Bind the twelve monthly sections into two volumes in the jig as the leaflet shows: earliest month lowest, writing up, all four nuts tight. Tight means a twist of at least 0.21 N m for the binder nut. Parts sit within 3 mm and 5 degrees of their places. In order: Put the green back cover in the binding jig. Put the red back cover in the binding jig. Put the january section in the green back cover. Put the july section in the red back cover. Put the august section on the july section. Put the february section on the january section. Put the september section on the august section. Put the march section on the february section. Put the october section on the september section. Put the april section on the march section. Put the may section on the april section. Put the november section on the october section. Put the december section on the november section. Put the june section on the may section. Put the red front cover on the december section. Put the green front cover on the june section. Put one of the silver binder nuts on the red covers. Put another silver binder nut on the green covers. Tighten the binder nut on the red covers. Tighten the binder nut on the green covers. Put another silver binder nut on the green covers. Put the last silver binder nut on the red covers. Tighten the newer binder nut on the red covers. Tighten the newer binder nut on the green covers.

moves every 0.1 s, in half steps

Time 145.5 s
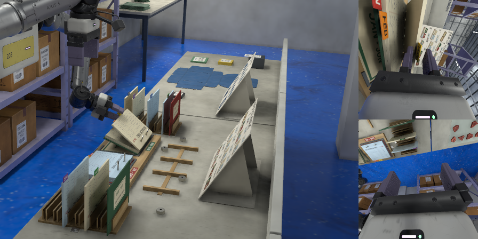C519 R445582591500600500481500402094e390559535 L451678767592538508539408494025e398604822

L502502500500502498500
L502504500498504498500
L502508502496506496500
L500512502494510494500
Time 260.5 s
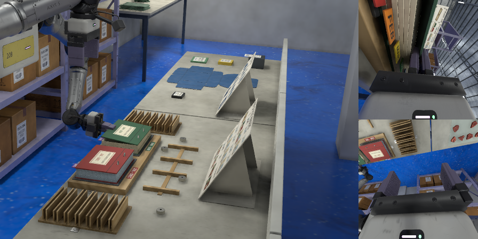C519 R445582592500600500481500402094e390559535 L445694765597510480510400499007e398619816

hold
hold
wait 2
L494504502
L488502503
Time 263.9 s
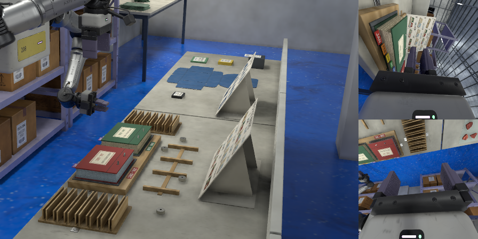C519 R449582615500600500481500402094e394559559 L433679792598510480510401498014e397607846

R506510502500496500460 L508500501500498504531
R514524505500490500460 L518500499501494508500
R523546508500482500460 L534500501501490514500
R533564511500476500500 L548502502500486520500
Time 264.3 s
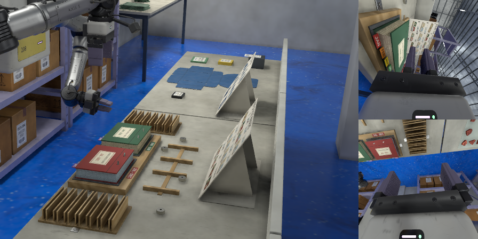C519 R453589616500600500491500400092e396561560 L439679792597518486518402499021e398605846

R543582513500468500500 L560502503500480524500
R549592514500464500460 L566502501498478528500
R551596514500462500466 L568502499496478532500
R551598516502460500500e539536519 L568502501496478532500
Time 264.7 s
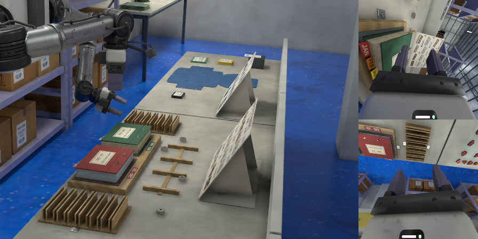C519 R463608620499600500518500402056e404569562 L453680792593538501538408505045e402602846

R551600516502460498500 L568502501494476530500
R551598514500462498500 L566504501492476529500
R549598514500462500500 L562506501490476529500
R549598516502462500500 L560506505490476529500
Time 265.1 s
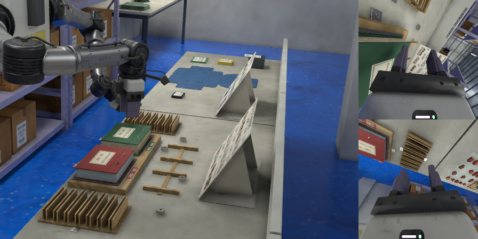C519 R474630623498600501545501411045e412578568 L467681793581557513554418520045e406601845

R549598514502462500500 L556508506490476529500
R549600514500462502500e541542537 L554510506488476529500
R547600514500462500500e541536539 L554512506488478527500
R547598514500462498500 L554512506488478527500
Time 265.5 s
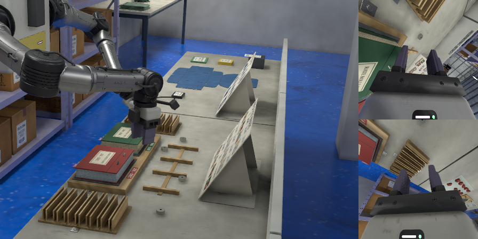C519 R484651626497600501568503427045e421587576 L479683795565573519565433536045e412603843

R543600513500462498500 L554510504486476527500
R541602515500462498500 L554510504484476527500
R541602515500462496500 L552508504484476527500
R539602515500462496500 L550510502486476527500e540510475
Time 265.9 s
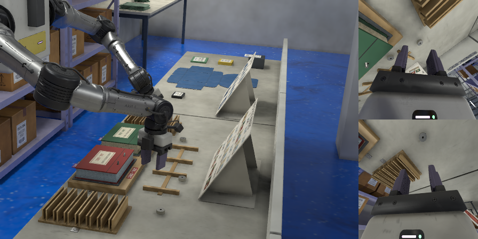C519 R493673630498600500586502449045e428599586 L490685796545587520568452555045e419605839

R535600515498464496500 L552512500486476527500e544512471
R531592512500468496500 L552512498484476525500
R523578510500476498500 L550512496484476525500
R516562505500484498500 L548512496484476525500
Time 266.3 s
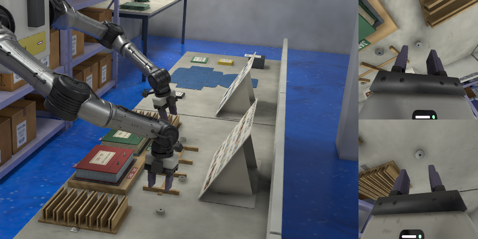C519 R498690632499600500594501467045e432610598 L500687795527595516565469570045e428609832

R512540503 L551512494484478525500
R504522500 L551512494482478525500
L549514494482480523500
R500502498 L543518493485482519500
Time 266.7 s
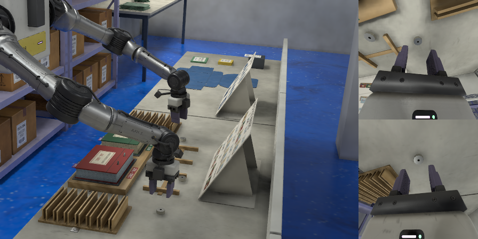C519 R499696633500600500595500470045e432613602 L512691794506600505555493583045e438614822

L531522494489486513500
L520524496493490510500
L510522499
L504516500498498500500
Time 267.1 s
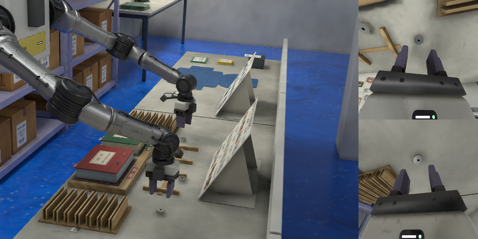C519 R499696632500600500595500470045e433613602 L516695793500600500550500587045e443618814

hold
L500502502500500500500
L500500500
hold
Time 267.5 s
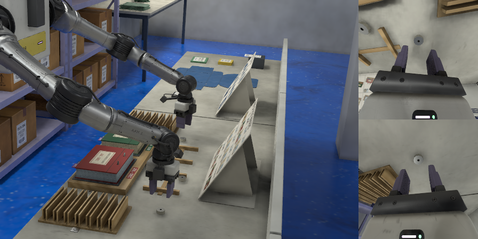C519 R499696632500600500595500470045e433613602 L516696794500600500550500587045e443618813

hold
hold
R502506500e504496506 L502506500
R502516502 L504514498
R502528502 L504528498
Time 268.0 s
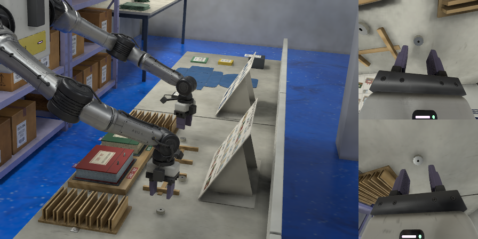C519 R499697633500600500595500470045e433613603 L516697793500600500550500587045e444619812

R500540502 L502540500
R500548500 L500548500
R502548500 L500550500
R500544500 L500544500
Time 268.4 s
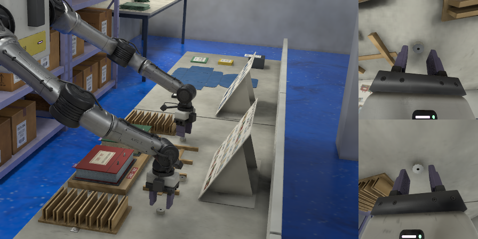C519 R499706633500600500595501470045e433619610 L517706794500600500550501587045e445623806

R500536500 L500536498
R500526500 L500524500
R502514500 L502516500
R500506502
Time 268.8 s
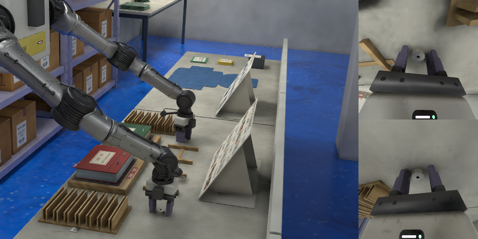C519 R499713633500600500595500470045e433623615 L517713794500600500550500587045e446626801

R500502500
hold
R500500500500500500460 L498500502502500500460
R500500500500498500460 L500500500502500500460
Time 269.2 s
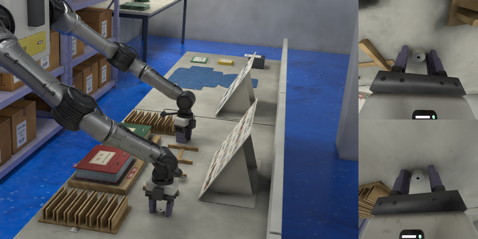C519 R499713633500600500595500470045e433623615 L517713793500600500550500587045e446626801

R500500500498500500460 L500500500500500500460
R500500500498500500460
L500500502500500500462
hold
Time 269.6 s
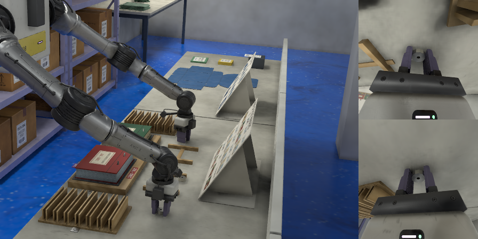C519 R499713633500600499596500471026e433623615 L517713794500600500550500587028e446626801

hold
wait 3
R500492500 L500492498
R500482502 L498482498
R495468508502496500500 L494470494500498500500
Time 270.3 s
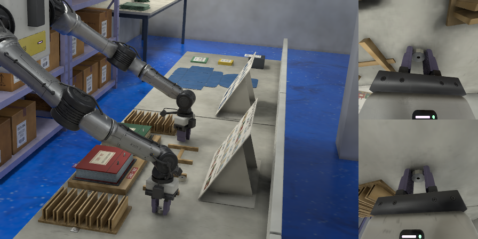C519 R499711633500600499596500470026e433622613 L517711793500600500550500587027e446625803

R486460521502490500500 L487460485500494500500
R473454538500482500500e497466454 L474454470500490500500e482474551
R460452555500474500500e499464458 L459450457498488500500
R449454568500468500500e500468468 L448452446498482500500
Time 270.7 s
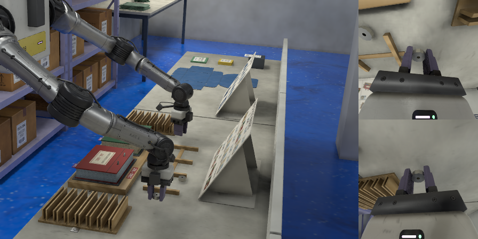C519 R494702640501600500598499483026e432616604 L512702787501600500544499590027e442621813

R442456578500464502500 L439456437500478502500
R440458582500462502500 L433462433500476502500
R442458582502462502500 L431464433500474500500
R440460582502462502500 L427468434498472500500
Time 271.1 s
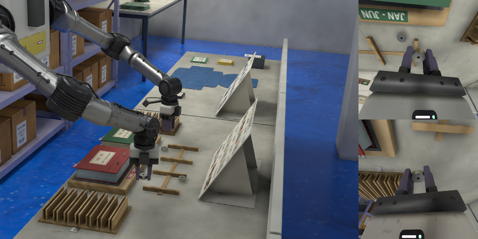C519 R481693657500600500600500510026e433611601 L498693773501600501528499596027e437618820

R438462584500462500500 L423470432498470502500
R438468584500462500500e518486521 L421472436500468502500
R438476582500462500500e520492530 L420474438500468502500
R440482572500466502500e518496531 L426478444500472502500
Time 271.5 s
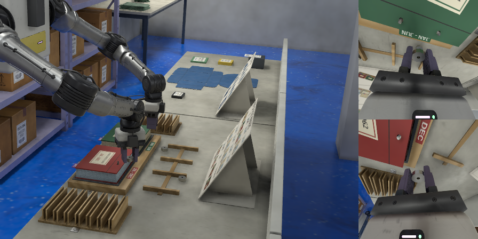C519 R468686674501600500593499537026e437608605 L481687759500600500505500600027e433620822

R447488562500470502500e516500531 L437482453500476500500
R462494545500480500500 L456488467500482500500
R476496528500482500500 L471492480500482500500
R489498513500462500500 L487496491500462500500
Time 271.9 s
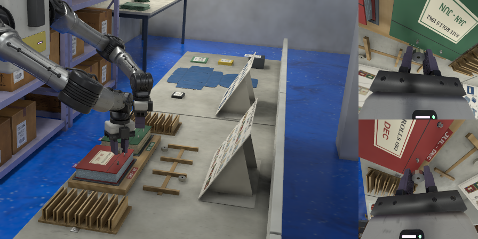C519 R458684684500600500585500553026e439608611 L471684752500600501489499599027e432622822

R498500504502436500500 L496500496498436500500
R502500500502414500500 L500500500498412500500e488514497
R502500500500400500500 L500500502500396500500
R502498502500394500500 L500500500500390500500
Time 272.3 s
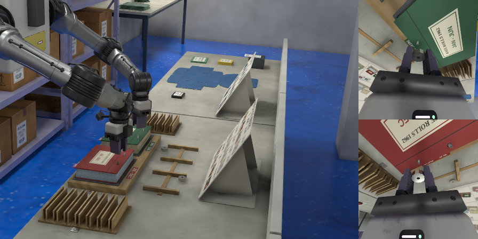C519 R458684685500600500540500591026e441604612 L470684752500600500435500576027e429625821

R500500500500394500500e517468515 L500500500500388500500
R498500500500392500500 L500500500500388500500
R500498500500392500500 L500500500500394500500e484522493
R500498502500392500500 L498500500500418500500
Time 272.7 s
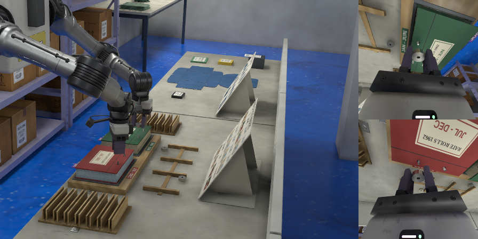C519 R458684685500600500463500593026e444597615 L470684751500600500400500504027e425631819

R500500500500398500500 L500500500500444500500
R500500500500420500500 L500500500500472500500
R500500500500446500500
R502498502500472500500
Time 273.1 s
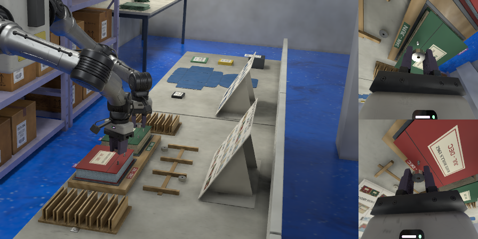C519 R458684685500600500417500555026e446594617 L470684751500600500402500478027e424633819

L500500500500500500500
hold
R498500498500500500500
hold
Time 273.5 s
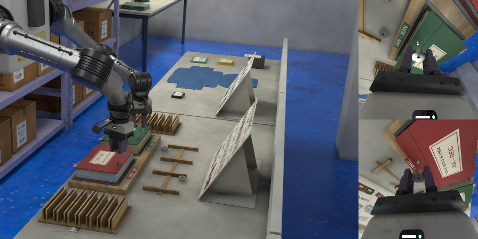C519 R458684685500600500414500552026e446594617 L470684751500600500402500478027e424633819

R500500500
hold
hold
R500506500 L500506502
R500514502 L500514504
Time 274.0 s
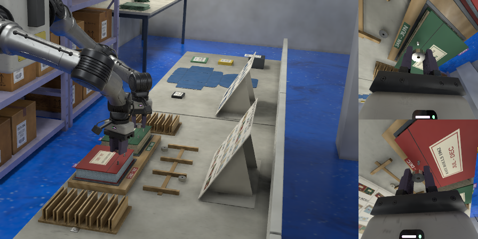C519 R458685685500600500414500552026e446594617 L470685752500600500402500478027e424633819

R498526502 L500524504
R500534500 L500532502
R500534500 L500532500
R500528500 L500526498
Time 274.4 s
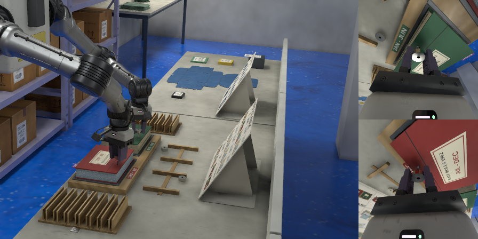C519 R458691685500600500414500552026e445598619 L470691752500600500402500479027e422635818

R500522500 L500520500
R500518500 L500516500
R500514500 L500512500
R500510500 L500508500
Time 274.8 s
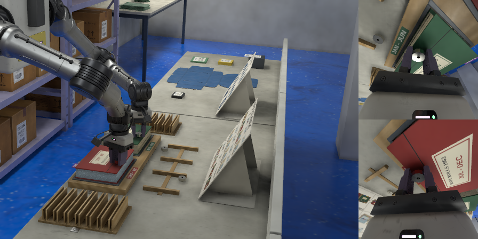C519 R458695685500600500414500552026e445601620 L470694752500600500402500478027e422636817

L500504500
hold
hold
hold
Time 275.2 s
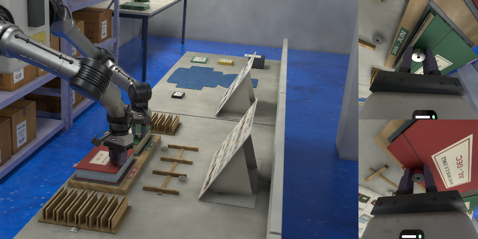C519 R458695685500600500414500552026e445601620 L470695752500600500402500478027e421636817

L500500500
L500502500
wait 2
R500504500500530500500e498504500 L500504500500530500500
R500504500500564500500 L500504500500564500500
R500504500500590500500 L500504500500588500500
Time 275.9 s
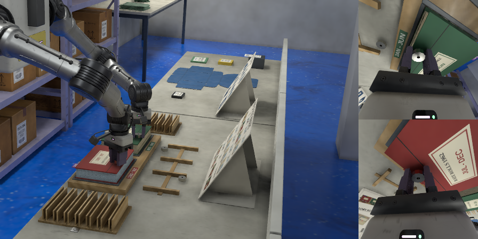C519 R458695685500600500428500569026e444602619 L470695752500600500400500500027e423635817

R500504500500604500500 L500504500500602500500e525474510
R500504500500608500500 L500504500500608500500
R502504498500610500500 L498504500500610500500
R502504498500610500500e483528489 L498504500500610500500
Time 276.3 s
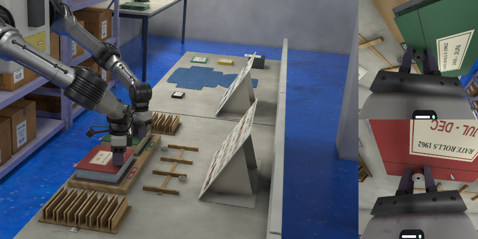C519 R458695685500600500497500600026e441609616 L471695752500600500428500570027e428629819

R500504498500612500500 L498504502500610500500
R500504498500612500500 L496504502500610500500
R500504496500610500500 L496504502500610500500
R500504496500610500500 L496504504500610500500e520476504
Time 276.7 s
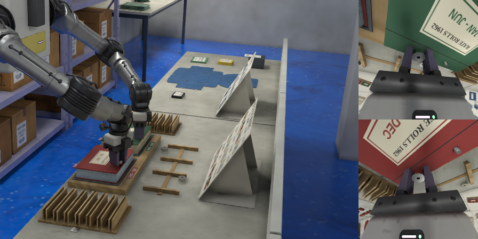C519 R458695685500600500563500578026e437616614 L471695751500600500491500600027e432625819

R500504496500612500500 L496504504502610500500
R498504496500610500500e479530492 L496504504502610500500
R498504496500610500500 L496504506502610500500
R498504496500612500500 L496504506502610500500
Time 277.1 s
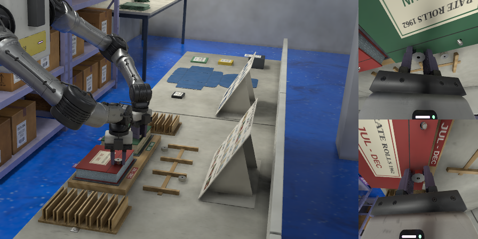C519 R458695685500600500600500499026e432622612 L471695751501600499573500569027e435620819

R496504496500612500500 L496504506502610500500
R496504498500612502500e474534498 L498504506502610500500
R496504498500610502500 L498504506502608500500
R496504498500610502500 L499504508502608500500
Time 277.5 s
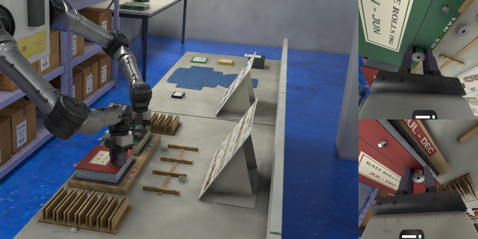C519 R458695685500600500575500434026e427630612 L470695751500600499600500505027e438617819

R496504500500610502500 L499504508500610500500e518476499
R496504500500610502500 L499504508500610498500
R496504500500610502500 L502504506502610498500
R496504502500610502500e469534512 L502504506502610498500
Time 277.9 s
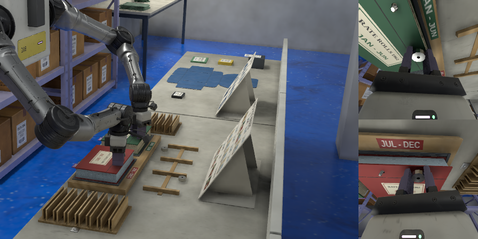C519 R458695685500600500504500400026e420638613 L470695751500600499573500432027e442612819

R496504502500610500500 L502504506500610498500
R496504502500610500500 L502504506500610500500
R496504504502610502500 L502504504500610500500
R498504504502610500500e466536522 L504504504500608500500
